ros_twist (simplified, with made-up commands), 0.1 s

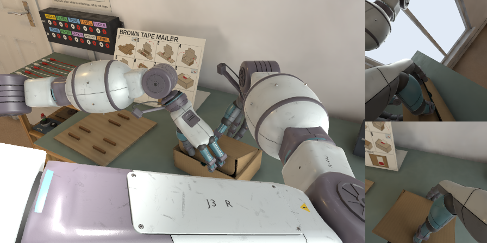R 714 -180 111, -43 36 -83, 88 -4 -48, 109, tips 23 -5 154, 30 122 155, 6 126 154. L 605 -164 105, 21 -6 -98, 24 97 -1, 65, tips 21 -15 153, 30 -100 154, 6 -101 154. Base. Camera 56 -500 710, 66 47 -59, 54 -84 -6

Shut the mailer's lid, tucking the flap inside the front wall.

right_twist: {linear: {x: -0.005, y: 0.003, z: -0.008}, angular: {x: 0.02, y: -0.17, z: -0.01}}
right_gripper: {position: 0.094}
right_thumb: {thumb_x: 0.000, thumb_y: 0.000, thumb_z: 0.000}
right_index: {index_x: 0.000, index_y: 0.000, index_z: 0.000}
right_middle: {middle_x: 0.000, middle_y: 0.000, middle_z: 0.000}
left_twist: {linear: {x: -0.053, y: 0.001, z: 0.014}, angular: {x: -0.04, y: -0.13, z: 0.00}}
left_gripper: {position: 0.066}
left_thumb: {thumb_x: 0.000, thumb_y: 0.000, thumb_z: 0.000}
left_index: {index_x: 0.000, index_y: 0.000, index_z: 0.000}
left_middle: {middle_x: 0.000, middle_y: 0.000, middle_z: 0.000}
cmd_vel: {linear: {x: 0.000, y: 0.000}, angular: {z: 0.00}}
